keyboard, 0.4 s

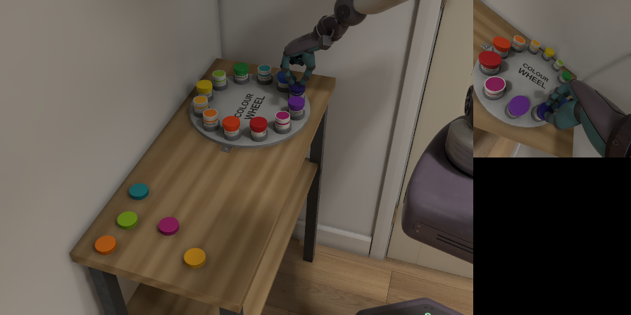R 125 772 1164, 0 100 0, -91 0 41, 11, tips 15 33 124, 24 60 125, 6 60 125, -10 40 66, -21 39 59. Base. Camera 848, -3 66 75, 100 4 0

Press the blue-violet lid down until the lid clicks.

> f3 x11 thumb 2 12 -6 index -1 -8 -2 middle -1 -7 -3 ring 0 0 -1 little 0 0 -2
